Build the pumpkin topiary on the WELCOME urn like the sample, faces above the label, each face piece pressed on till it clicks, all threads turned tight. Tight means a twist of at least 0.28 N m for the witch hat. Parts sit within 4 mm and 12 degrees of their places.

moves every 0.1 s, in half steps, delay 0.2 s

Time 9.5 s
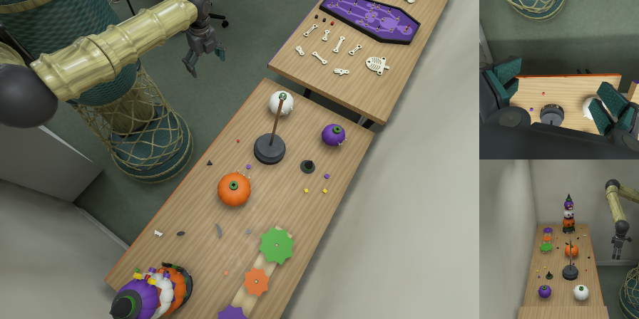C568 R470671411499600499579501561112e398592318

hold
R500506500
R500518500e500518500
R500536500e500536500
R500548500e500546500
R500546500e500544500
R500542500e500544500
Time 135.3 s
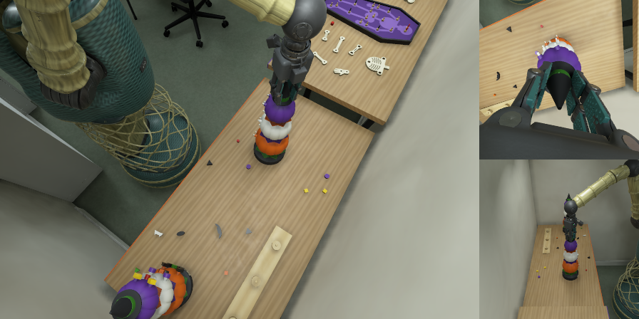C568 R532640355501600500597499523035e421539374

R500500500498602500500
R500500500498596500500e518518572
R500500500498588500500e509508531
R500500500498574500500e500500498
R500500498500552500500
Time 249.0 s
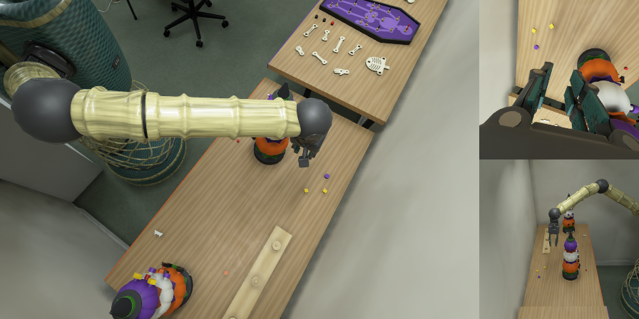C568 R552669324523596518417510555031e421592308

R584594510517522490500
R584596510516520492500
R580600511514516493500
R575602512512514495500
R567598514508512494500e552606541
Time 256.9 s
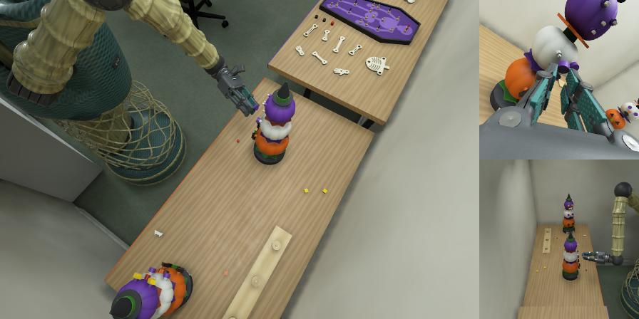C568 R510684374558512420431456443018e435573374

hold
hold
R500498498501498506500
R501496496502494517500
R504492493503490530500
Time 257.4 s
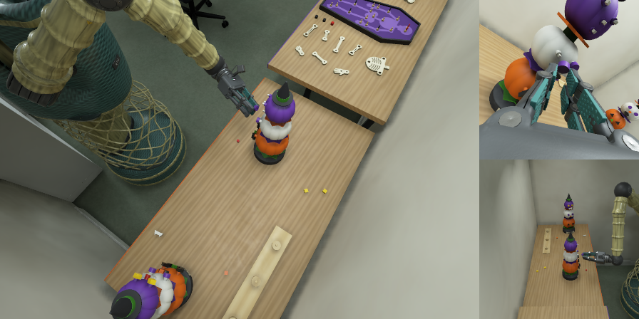C568 R510684373558513420431456443018e435573374

R504488491505486540500
R506488491504484542500
R506490491503486538500
R506492493504490528500
R503494497503492515500
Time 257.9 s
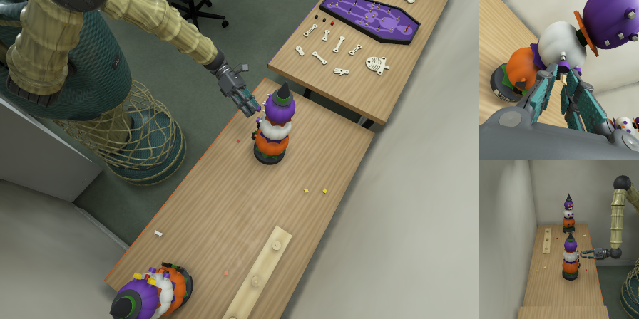C568 R511682371559533427454439435018e428566364

R500498498501496506500
hold
hold
hold
R500498500
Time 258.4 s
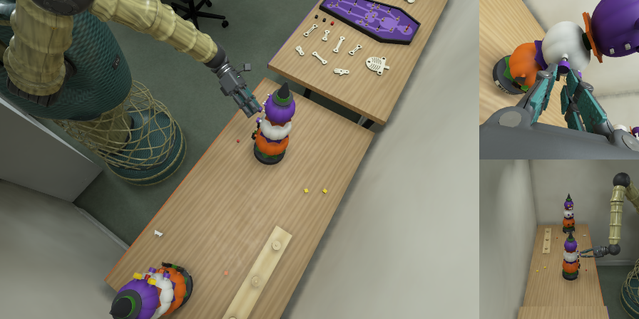C568 R512681370559541430464436432018e424564358

R502498499
R507500498500500502500
R507500498
R507500498
R507500496
R509500496
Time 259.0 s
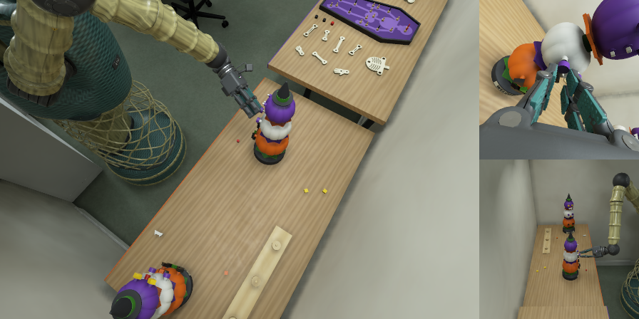C568 R513681369558541430464435433018e424564358

R510500494
R509500496
R498500500
hold
hold
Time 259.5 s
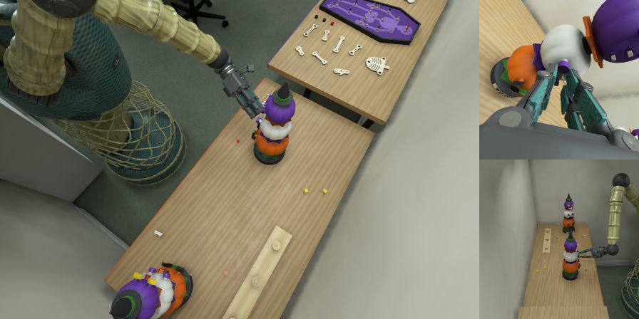C568 R514681369558541430464435433018e424564358

hold
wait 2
R500500500500500500510
R498500500500500500505
hold
hold
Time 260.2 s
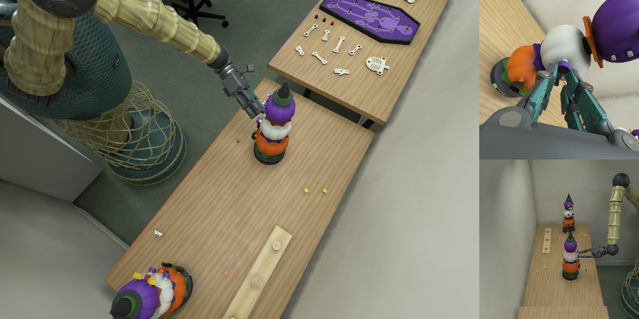C568 R514681369558541430464435433018e424564358

R497498503
R487500509
R472500514
R449502516500498502500
R436508503499496506500
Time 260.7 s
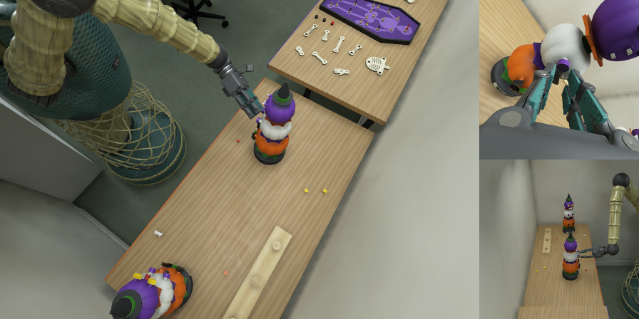C568 R513681369558541430464435433023e424564358

R439518463499492512500
R450528424500486516500
R461534396499482520500
R472532386499480522500
R481532384498478524500
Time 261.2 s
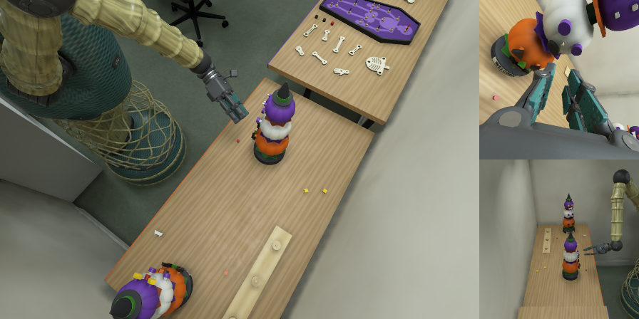C568 R499685363560545434474433431023e417561350

R482532385498476524500e440504405
R484530385498476524500
R485530390498474524500
R487528390498474526500
R486528388498472526500e446500452
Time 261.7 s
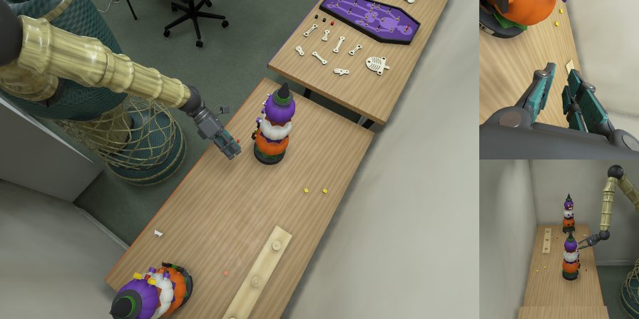C568 R493694332561558446504429430023e402561323

R485526391495472528500e455492473
R484524397495474530500e474488496
R485522400497474530500e498480524
R487520402496474532500e527474558
R487518408494476534500e559478590
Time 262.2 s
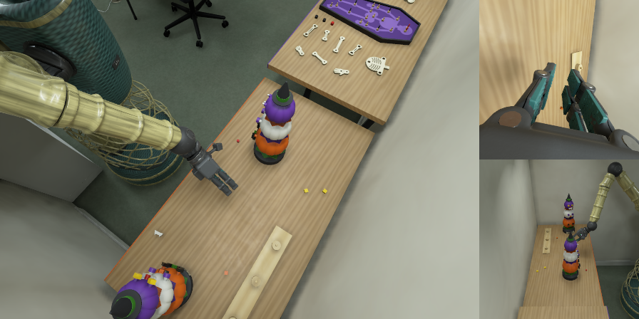C568 R489702302556572459540433437023e389561312

R490516413494476534500
R491512418494476534500
R493508418492476535500
R495508419491476539500
R496508413490476541500
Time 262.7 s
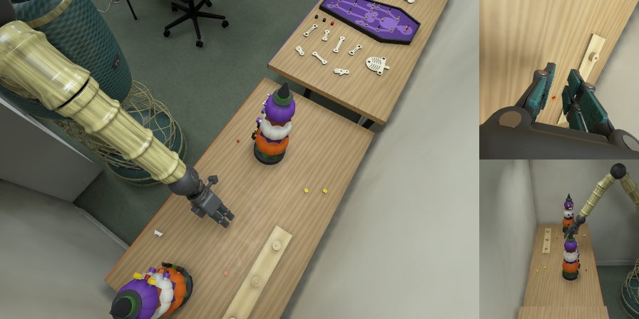C568 R485707276541586468572448453023e406558334

R500510407490474543500
R499512401490474543500
R502516396490474541500
R506524397491474537500
R505542411493480527500
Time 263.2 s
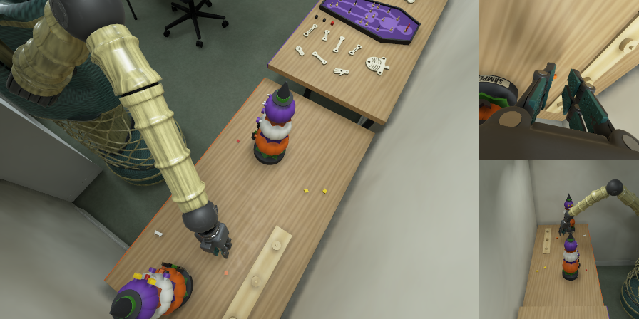C568 R484708255518593469593474475023e435578353

R504552433496486518500
R503546464
R501530488497498503500
R500514500
hold
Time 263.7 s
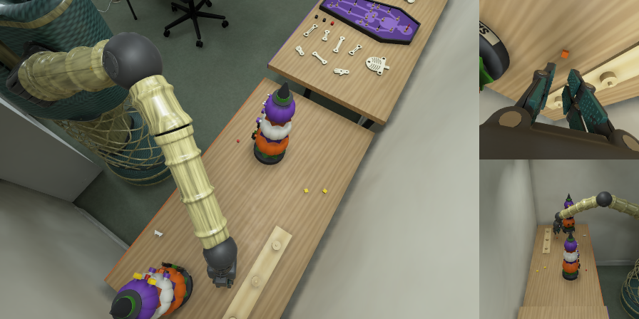C568 R486719232498594466600500494023e445598343

hold
R498500501
hold
hold
hold
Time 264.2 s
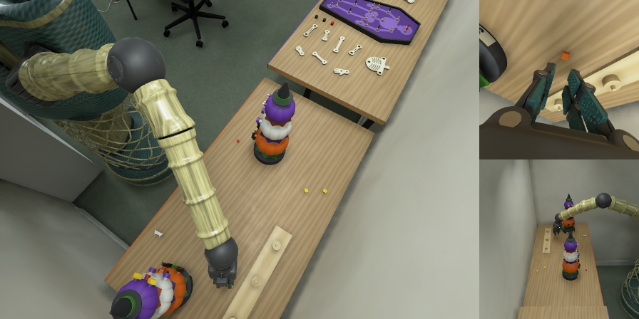C568 R486721231498594465600500494023e446600343

R500498502
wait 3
R500512502
R500524502
R502538500
R502544499e510528492
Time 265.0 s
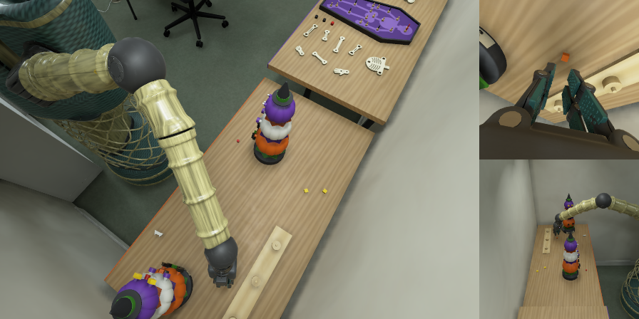C568 R486722232498594465600500494023e446600343

R502532500e510522494
R500518502e505512497
Re500502498
R500500502
hold
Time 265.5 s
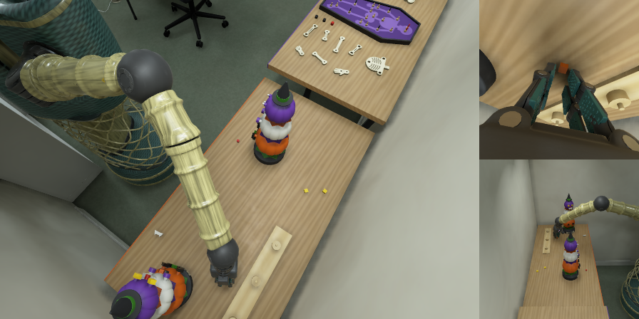C568 R486731232498594465600500494023e448606341

R500498502500498500483
hold
hold
R500500500
hold
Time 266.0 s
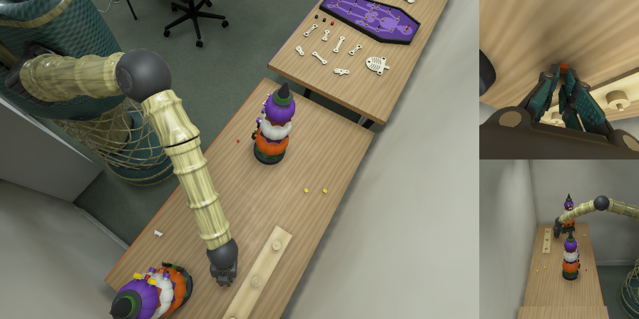C568 R486730232498594465600500495011e448605341

hold
R500484500
R499468504500502498500
R502446519499506496500
R507434539498510491500
R513442573496518481500
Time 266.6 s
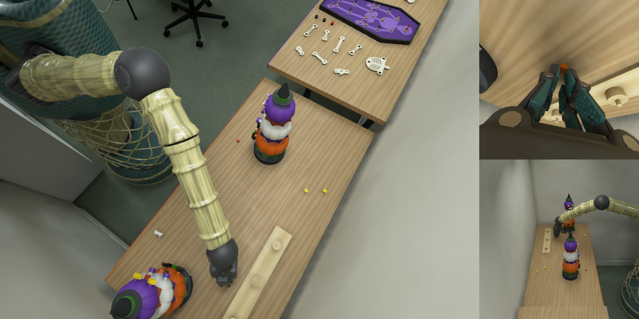C568 R486728232498594465600500494011e447603342

R515464598496526472500e491442588
R516482607495532468500e490450586
R518492605498536465500e480448567
R515498600501536461500e469442542
R514498594504534460500e457436514
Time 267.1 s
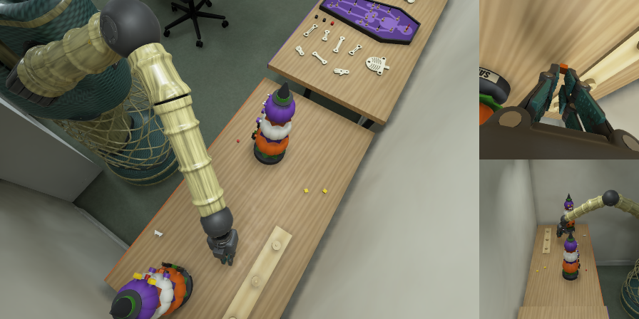C568 R489716249509592462596482479011e444588360

R513498590506532458500
R512498587506532458500
R509494582507530461500
R509492582511528464500e407448373
R509488582513526462500e410470363
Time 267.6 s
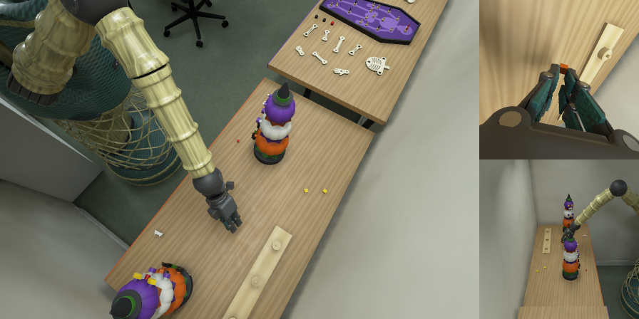C568 R493715277531584456568448448011e431571360

R508486586512526460500e419490367
R507482590514526458500e432506381
R507478592516526459500
R507476592519524457500
R505474592519522457500
